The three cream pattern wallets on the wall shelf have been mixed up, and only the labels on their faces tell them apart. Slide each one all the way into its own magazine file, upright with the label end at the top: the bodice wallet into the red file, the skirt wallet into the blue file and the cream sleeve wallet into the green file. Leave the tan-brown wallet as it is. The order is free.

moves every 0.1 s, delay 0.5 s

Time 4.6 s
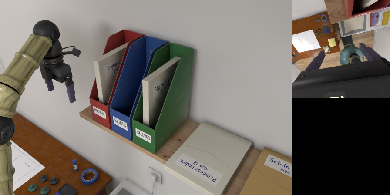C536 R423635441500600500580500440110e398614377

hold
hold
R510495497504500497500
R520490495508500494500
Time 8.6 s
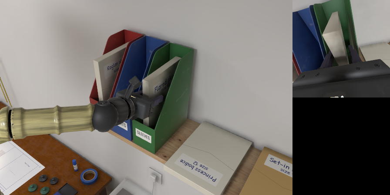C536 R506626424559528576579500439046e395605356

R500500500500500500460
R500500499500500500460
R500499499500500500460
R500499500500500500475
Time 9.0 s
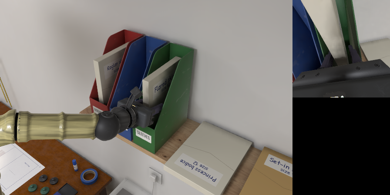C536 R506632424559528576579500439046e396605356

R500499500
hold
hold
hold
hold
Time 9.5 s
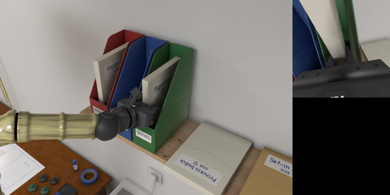C536 R506633424559528576579500439023e397605357

R499488500
R499475499
R499461499
R499452499
R499451499
R500455500
R500466500
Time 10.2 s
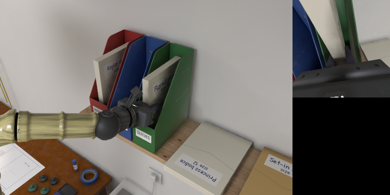C536 R506632424559528576579500439023e396605356

R499478500
R499489500
hold
hold
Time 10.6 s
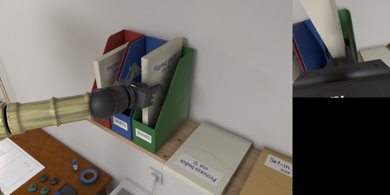C536 R506614424559528576579499439023e396605356

hold
R498487497501500498500
R495473495502501497500
R492460492504502495500
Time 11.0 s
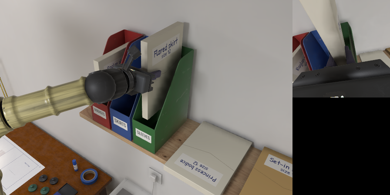C536 R506601424559528576579500439023e398605357

R490452492505501493500
R490448492506501492500
R491446493507502491500
R490445496508502491500
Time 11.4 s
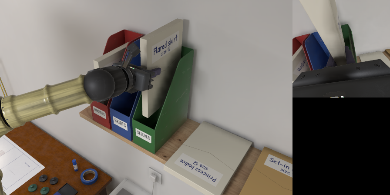C536 R506599424559527576579499439023e398605357

R487447499509500492500
R479456508509498495500
R471467516508496499500
R465488524505495503500
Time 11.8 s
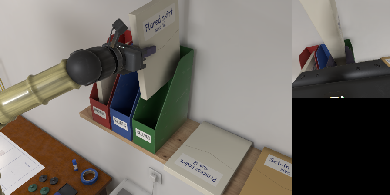C536 R502577420563515576577496437023e397605357

R466512528501494506500
R477532523496496507500
R491546516492499507500
R501551512491500506500
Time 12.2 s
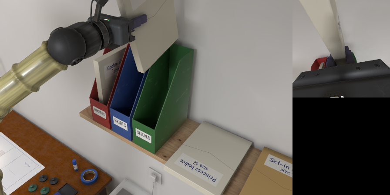C536 R494556422563499577577497437023e398605357

R504552512491501506500
R505552511491501505500
R504551510492501503500
R504550507495501502500
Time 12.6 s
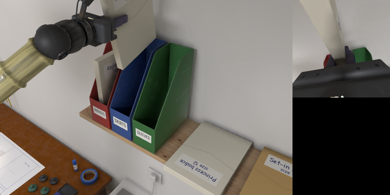C536 R482564432558507581581503441023e391604354

R502550505497501501500
R501548502
R500546500
R500545499
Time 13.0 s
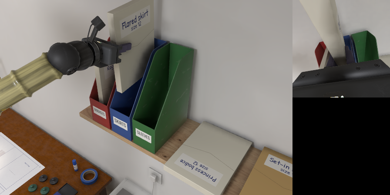C536 R484587438558522578580501440023e388604352

R500543500
R501536500
R501527500
R500519500500499500500
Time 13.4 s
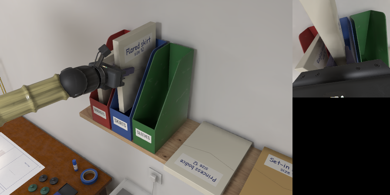C536 R485610440559526577579500439023e386604350

R499513500500499500523
R499506500500500500500
R500502499
hold
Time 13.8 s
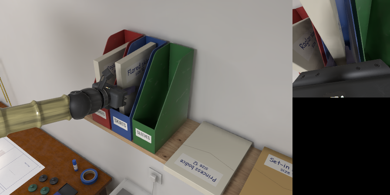C536 R485628440559527576579500439023e386604349

hold
hold
R499489499
R499477499
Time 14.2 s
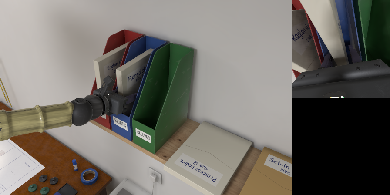C536 R485633440558527576580500439046e387604349

R498466498
R497459497
R496455495
R495453494499500501500
R491454496
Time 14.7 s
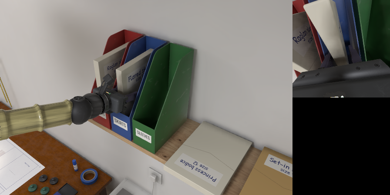C536 R485631439558527576580500439046e387604349

R486458500500501500500
R476473511
R466489522
R463497527
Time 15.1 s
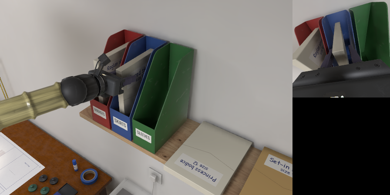C536 R483611438558527577580500440046e385604348

R466500526500501500500
R475500519
R485500511
R493499505
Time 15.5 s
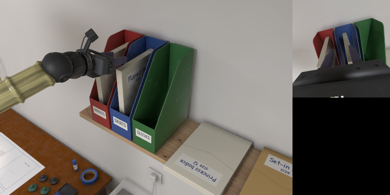C536 R475596441559528576579500439046e383604349

hold
hold
R502512503
R503525505
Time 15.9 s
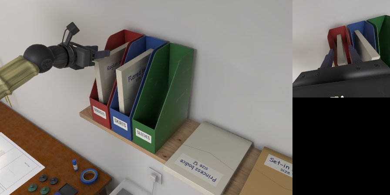C536 R462596451559527576579500439046e379604349

R505536506501499500500
R505542507
R505542506
R503540504
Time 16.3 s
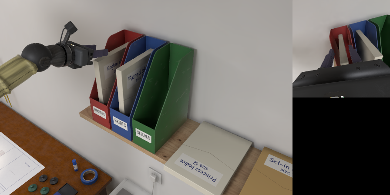C536 R461595451559527576579500439046e378604349

R502538503
R501535502
R502528501
R501519501
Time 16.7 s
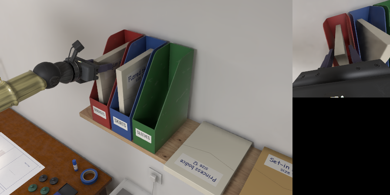C536 R463610454558527577579500439046e379604348

R500510500
R500503499
hold
R500500500501500500460
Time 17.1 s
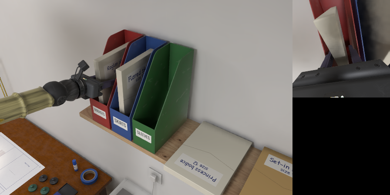C536 R464629456559527577579500439046e381604349

R500500500501500500460
R500499500500500501468
hold
hold
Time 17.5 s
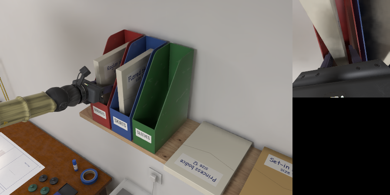C536 R464633456559527577579500439046e382604349

R500500500
hold
hold
R499488500
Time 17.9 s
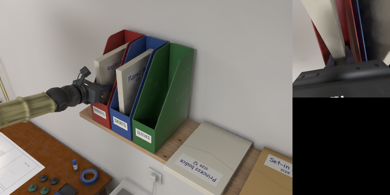C536 R464633456558527577579501439023e383604348

R499475500
R500461499500500499500
R499451498501499498500
R499450498e496500504
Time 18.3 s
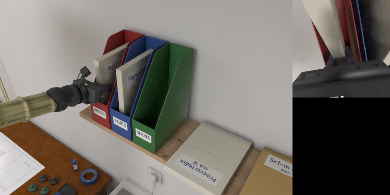C536 R464633456558526577579501439023e383604348

R500454499
R500465500
R499478500
R500490499
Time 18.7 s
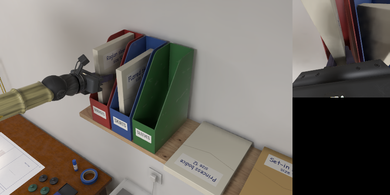C536 R464623456558528577580501439023e381604349

hold
hold
R498485497502499499500
R497470493504499499500
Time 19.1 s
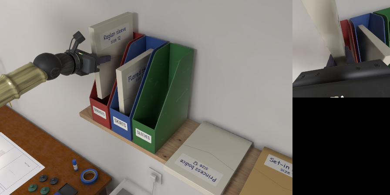C536 R464604455558527577580500440023e380604351

R497457488507498499500
R496448487510497498500
R497445487511498497500
R500444487512498496500
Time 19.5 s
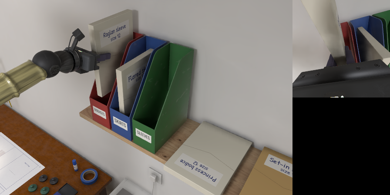C536 R464602455558526577580500440023e380604351

R503444486512498495500
R508447483510499495500
R519457477507501494500
R531471471504504493500
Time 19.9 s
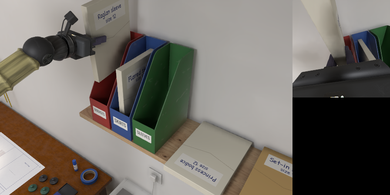C536 R463581450555516582582506443023e381604350

R540484468501506493500
R545494467497507494500
R546500467495507495500
R545506470494506496500
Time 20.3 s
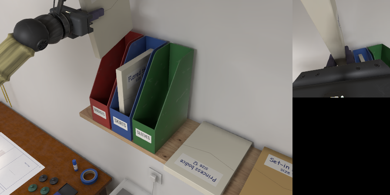C536 R465558443554500584584508446023e384604352

R538522478493504500500
R530539487492502505500
R521549496493500508500
R515553502493499509500
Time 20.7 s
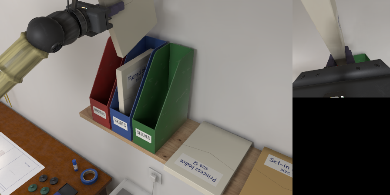C536 R481552431560496580580501440023e392604355

R512555505494498508500
R511554506495498508500
R509555505496498507500
R506554504497498505500
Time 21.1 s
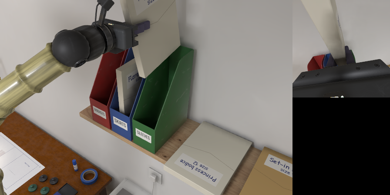C536 R499565421565508576576495436023e399605358

R503551503
R501549501
R500548500
R500546500
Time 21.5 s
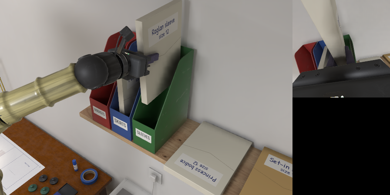C536 R505590423561522576579499438023e398605357

R500540500
R500531500
R499522499
R500515499500500500523
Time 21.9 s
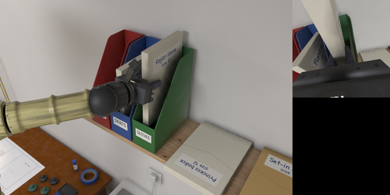C536 R506613424559526577579500439023e396605356

R500507499
R500502500
hold
hold
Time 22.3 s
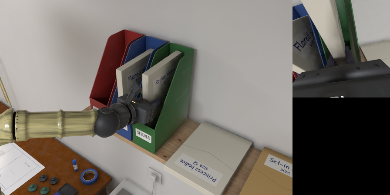C536 R506628424559526576579500439023e396605356

hold
R499488499
R498474498
R497461497
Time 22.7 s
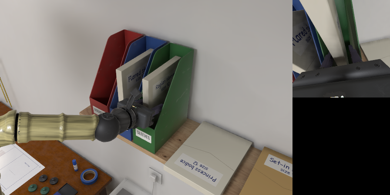C536 R506633424559526576579500439046e397605356

R497452496499500501500
R496449494
R495450493
R495454493503503501500
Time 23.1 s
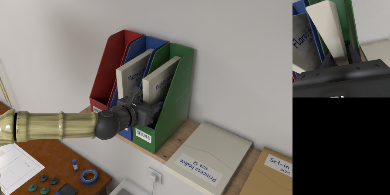C536 R506631424559526576579500439046e396605356

R496462493505507502500
R497475496507510503500
R499487497509513504500
R501494497510515504500
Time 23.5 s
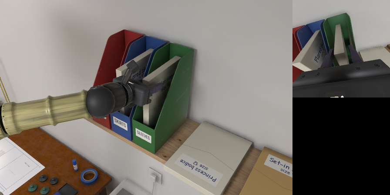C536 R504608422559527576579500439046e395604355

R502497495510516504500
R502499493510516505500
R503501491510514505500
R504504488511514504500
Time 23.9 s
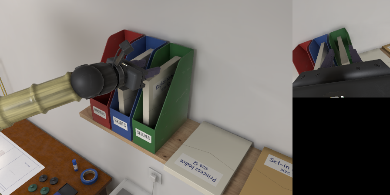C536 R503594419567523571571509430046e393604354

R506508484512514503511
R507513481513512503500
R507517478514511503514
R509522476515510503500
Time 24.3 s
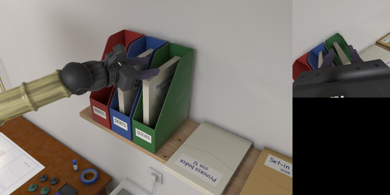C536 R504592417579519558554523419046e388604352

R509525475516509503500
R509529475517508503500
R509532475517507502500
R509535476517507502500
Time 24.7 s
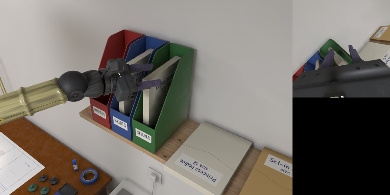C536 R506597410589513544535543416046e384604352

R509537477517506502500
R508539479517506502500
R507541481517505503500
R507541482517505503500
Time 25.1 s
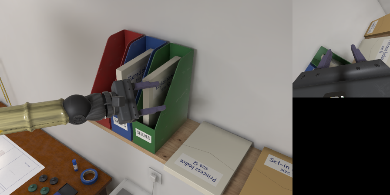C536 R510609399594507534522564426060e381604352

R506542483517505502500
R506541483517506502500
R507541483517507503500
R507540484517507503500
